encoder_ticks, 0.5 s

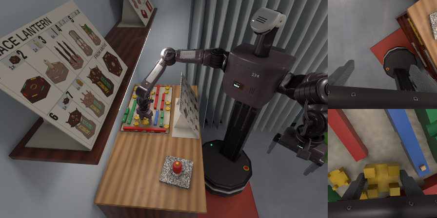R joints 89 61 -123 70 -59 10 88, 467 -501 831, -1 0 -100, -25 97 0, 68. L joints 157 37 -148 94 -83 47 123, 459 306 1233, 0 1 -100, 0 -100 -1, 110. Torso joints 771. Base. Camera 981 235 1806, -50 -52 -69, -70 71 -3
3062,2744,648,2848,1382,2161,3048,68,3839,2470,364,3122,1107,2588,3452,110,771,0,0,2048

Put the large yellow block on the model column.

3058,2744,648,2849,1385,2157,3050,47,3839,2470,364,3122,1107,2588,3452,110,771,0,0,2048
